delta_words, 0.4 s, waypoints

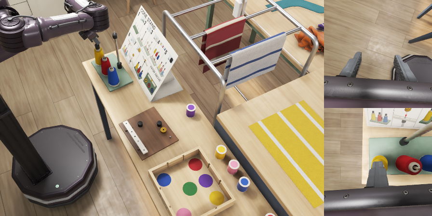R -342 1160 1277, 29 94 20, 56 0 -83, 0. L -862 1195 1479, 31 91 28, 67 0 -74, 64. Base. Camera 1327, 0 81 59, 100 0 0

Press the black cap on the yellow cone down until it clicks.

R down 4 near 1 tipnear 1 open 1 L right 0 tipaway 0 B500500500
